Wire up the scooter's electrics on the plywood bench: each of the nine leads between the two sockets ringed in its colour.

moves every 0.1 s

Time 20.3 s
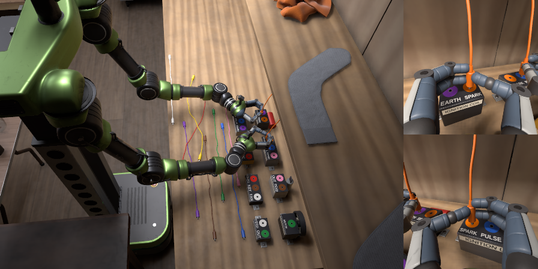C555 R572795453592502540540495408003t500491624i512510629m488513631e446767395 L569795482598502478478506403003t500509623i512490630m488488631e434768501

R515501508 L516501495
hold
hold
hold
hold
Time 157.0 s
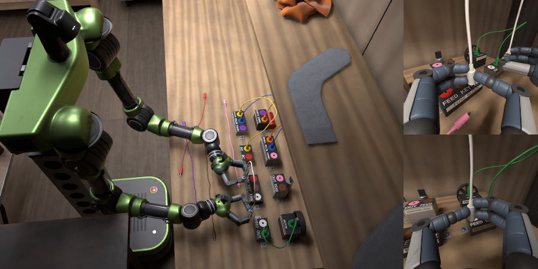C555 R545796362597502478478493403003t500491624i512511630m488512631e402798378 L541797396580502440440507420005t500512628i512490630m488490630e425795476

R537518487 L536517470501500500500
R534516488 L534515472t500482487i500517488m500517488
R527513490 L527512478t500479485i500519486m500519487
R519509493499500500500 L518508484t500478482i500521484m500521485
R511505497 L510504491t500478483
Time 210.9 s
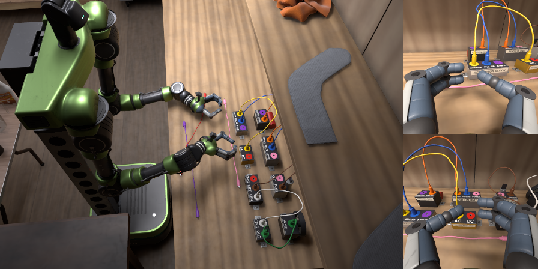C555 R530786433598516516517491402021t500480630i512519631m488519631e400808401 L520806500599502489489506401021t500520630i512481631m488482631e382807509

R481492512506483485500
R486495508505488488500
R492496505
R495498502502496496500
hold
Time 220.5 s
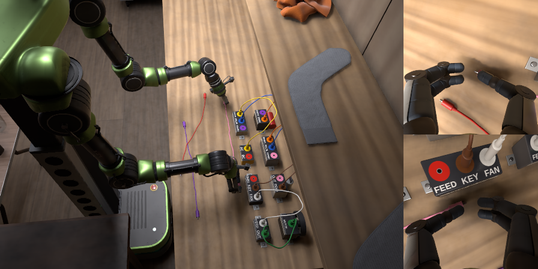C555 R536815399536589471482476404021t500480630i512519631m488519631e428750383 L527815527531588535535524409021t500520630i512481631m488482631e422749497

R512517501 L512517501500500500500
R504514500 L504514500
R500511500 L500510499
R493507499 L494506499
R486504498 L488504498
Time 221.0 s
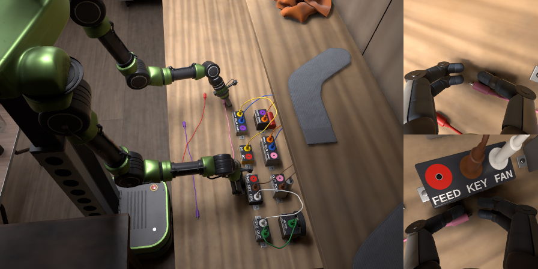C555 R539821399537589471482476404021t500480630i512519631m488519631e432749383 L529820527531588535535524409021t500520630i512481631m488482631e426747498

R480502498 L483501498
R476501497 L480501498
R475501497 L479500498
R476501497 L480500498
R482501498t500498501 L485500498
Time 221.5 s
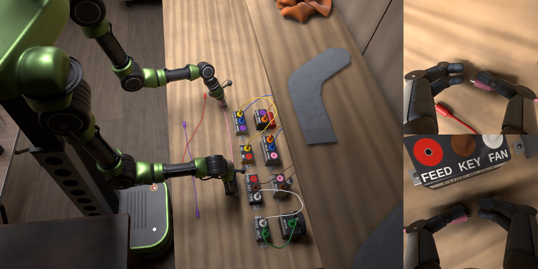C555 R531821398537589472482477404021t500481629i512519631m488519631e424750382 L523821527531588535535524409020t500519629i512481631m488482631e419749496

R489500499499500500500 L491500499
R495497499 L497496500
R499492500 L500491500
R501483500 L501483500
R501477500 L501477500
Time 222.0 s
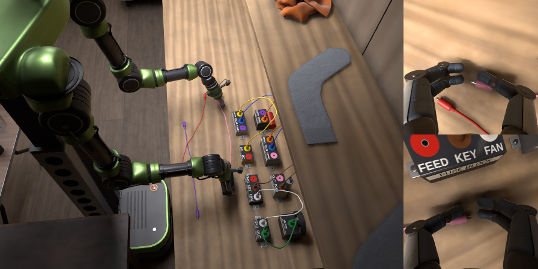C555 R529819398537588471482476405022t500480630i512519631m488519631e421751382 L521819527531588535535524409021t500520630i512481631m488482631e417750495

R499480500498497500500t500501500 L499480499502503501500
R498487501495493501500 L498487498505507502500
R497494502491486501500 L498494497509515503500
R497498503487479502500 L498498496513522505500
R496499503484473503500 L497499496515529506500
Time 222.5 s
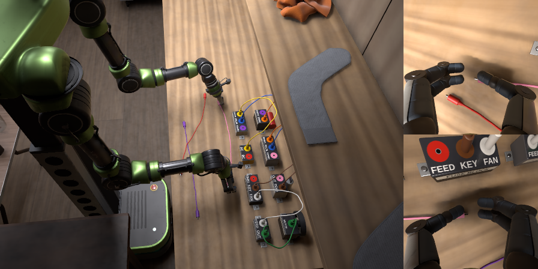C555 R529814398540586469494469405021t500481630i512519631m488519631e421751382 L521814526533587538523532408021t500520630i512481631m488482631e417750495

R495499503482469504500 L496499495516533508500
R494499503483466505500 L495499495515535509500
R494499503483465506500 L495498495515536510500
R494499503484464508500 L495498495513536510500
R495499503485464509500 L495498495512536511500
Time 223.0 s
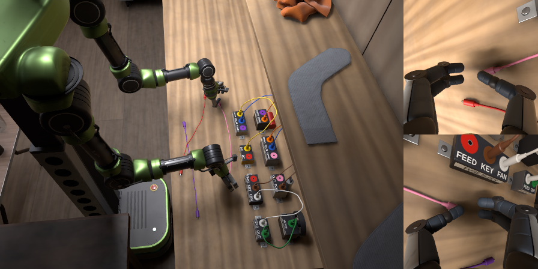C555 R527814400548582469536449422021t500481630i512519631m488519631e423751383 L520814524541583538477550417021t500520630i512481631m488482631e418750494

R495499503487464510500 L496499495511537512500
R495498503488464510500 L496499495509537513500
R495498503490463511500 L496498496508537514500
R495498503491463513500 L496498496506537515500
R495498503492463514500 L496498496504536516500
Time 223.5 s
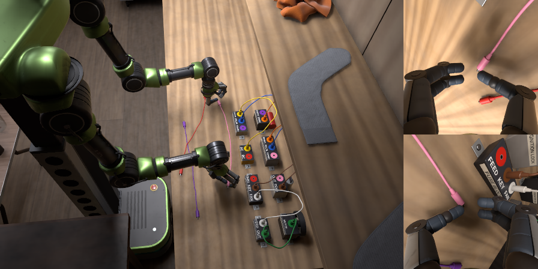C555 R526814401550585480574447458021t500481630i512519631m488519631e427750384 L519813523544586527433551447021t500520630i512481631m488482631e422749495

R496498503494464515500 L497497495503536516500
R496498503495465516500 L497498495501534517500
R497498503497468516500 L497497496500532517500
R497498502498474514500 L497498497499525514500
R497498501499481511500 L497498498499518511500
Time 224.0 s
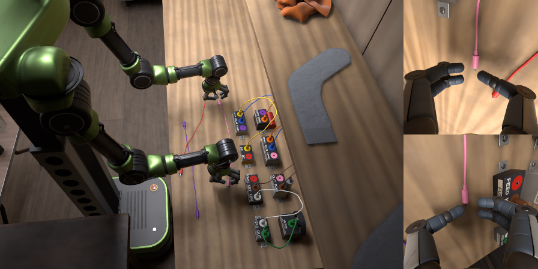C555 R524813403537593495593463500021t500481630i512519631m488519631e436748386 L517813521533594511407534484021t500520630i512481631m488482631e432746497

hold
hold
L499499499500502501500
R499499500
hold
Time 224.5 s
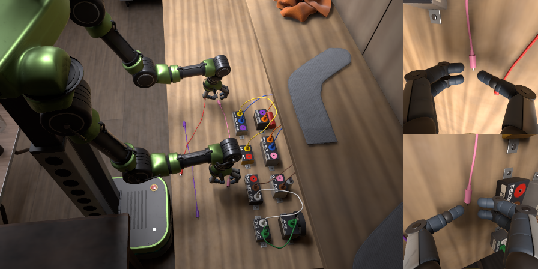C555 R524813403532595498594468509021t500481630i512519631m488519631e438747386 L517813520528596508405529493021t500520630i512481631m488482631e434745497

hold
R501506503500505506500 L502505497499495506500
R502512506500510511500 L505511494497490512500
R503517507500514516500 L507516493497487515500
R504519507500516517500 L507519493497487516500
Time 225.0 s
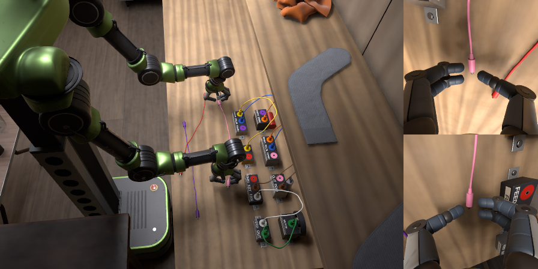C555 R524816404523597496597477502021t500481630i512519631m488519631e445744388 L518816519519598508403520485021t500520630i512481631m488482631e442741499

R503518505500514515500 L505519495497489513500
R501516503500511511500 L502516496498492510500
R499513501500507507500 L499512497498494507500
R498509500500504504500 L498509498
R498506500
